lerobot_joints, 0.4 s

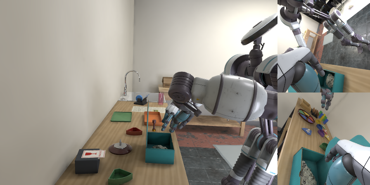R joints 53 25 -50 121 33 -78 9, 596 78 164, 25 0 -97, 57 81 15, 66, tips 21 0 154, 21 117 155, 8 54 93. L joints 81 68 -62 92 128 -92 -122, 617 379 278, 31 -35 -88, 74 67 -1, 24, tips 21 -27 153, 22 -89 155, 9 -54 93. Torso joints 539. Base. Camera 829 1202 598, -5 -98 -20, -100 4 3
{"right_j1.pos": 53.3, "right_j2.pos": 24.7, "right_j3.pos": -50.3, "right_j4.pos": 121.4, "right_j5.pos": 32.7, "right_j6.pos": -78.1, "right_j7.pos": 9.0, "right_grip.pos": 55, "right_thumb_x.pos": 21.4, "right_thumb_y.pos": -0.5, "right_thumb_z.pos": 153.6, "right_index_x.pos": 21.1, "right_index_y.pos": 117.1, "right_index_z.pos": 154.7, "right_middle_x.pos": 8.1, "right_middle_y.pos": 54.2, "right_middle_z.pos": 92.8, "left_j1.pos": 81.3, "left_j2.pos": 68.5, "left_j3.pos": -61.9, "left_j4.pos": 91.9, "left_j5.pos": 127.6, "left_j6.pos": -91.8, "left_j7.pos": -122.3, "left_grip.pos": 20, "left_thumb_x.pos": 21.3, "left_thumb_y.pos": -27.0, "left_thumb_z.pos": 153.1, "left_index_x.pos": 22.2, "left_index_y.pos": -88.6, "left_index_z.pos": 154.9, "left_middle_x.pos": 8.6, "left_middle_y.pos": -54.1, "left_middle_z.pos": 92.8, "t1.pos": 538.7, "forward.pos": 0.0, "left.pos": 0.0, "turn_left.pos": 0.0}

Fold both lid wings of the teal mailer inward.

{"right_j1.pos": 54.1, "right_j2.pos": 30.1, "right_j3.pos": -50.9, "right_j4.pos": 123.5, "right_j5.pos": 37.4, "right_j6.pos": -68.2, "right_j7.pos": -3.7, "right_grip.pos": 36, "right_thumb_x.pos": 21.5, "right_thumb_y.pos": 15.9, "right_thumb_z.pos": 153.5, "right_index_x.pos": 21.1, "right_index_y.pos": 100.4, "right_index_z.pos": 154.6, "right_middle_x.pos": 8.9, "right_middle_y.pos": 54.2, "right_middle_z.pos": 92.7, "left_j1.pos": 81.7, "left_j2.pos": 64.9, "left_j3.pos": -61.7, "left_j4.pos": 91.2, "left_j5.pos": 125.8, "left_j6.pos": -91.0, "left_j7.pos": -120.5, "left_grip.pos": 20, "left_thumb_x.pos": 21.3, "left_thumb_y.pos": -26.7, "left_thumb_z.pos": 153.5, "left_index_x.pos": 21.8, "left_index_y.pos": -88.9, "left_index_z.pos": 155.1, "left_middle_x.pos": 8.6, "left_middle_y.pos": -54.1, "left_middle_z.pos": 92.2, "t1.pos": 538.8, "forward.pos": 0.0, "left.pos": 0.1, "turn_left.pos": 0.0}
